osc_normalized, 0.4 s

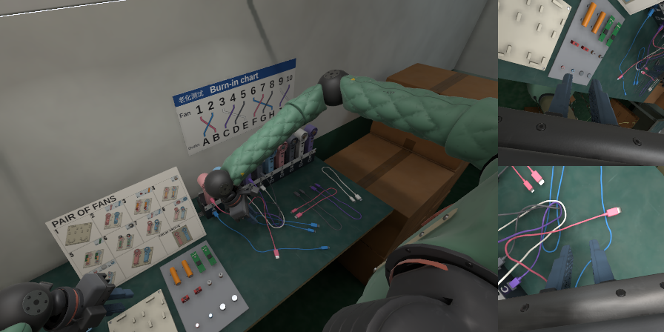R 568 88 138, -23 -41 -88, -87 49 -1, 24. L 486 514 255, 14 -48 -87, 24 -83 50, 24. Base. Camera 122 372 842, 64 -40 -66, -57 -82 -5

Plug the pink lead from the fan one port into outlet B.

[-0.197, -0.060, -0.109, 0.006, 0.001, -0.763, 0.56, 0.000, 0.000, 0.000, 0.000, 0.000, 0.000, 0.56, 0.000, 0.000, 0.000]
